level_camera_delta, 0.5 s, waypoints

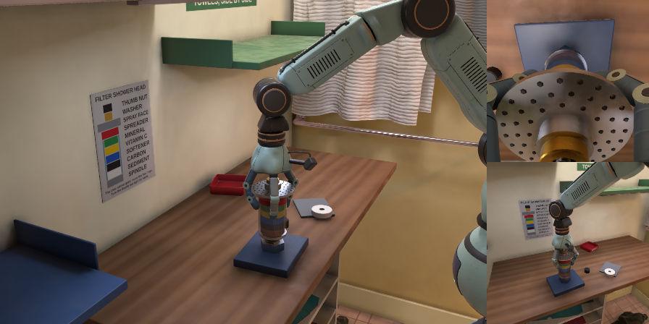R 58 468 1009, 1 100 -1, -83 0 -55, 58, tips 0 -40 146, 31 18 146, -31 18 146. Base. Camera 599, 0 34 94, 100 1 0

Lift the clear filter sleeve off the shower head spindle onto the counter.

R499479500500500500486t500506499i491495498m507496498 B500500500
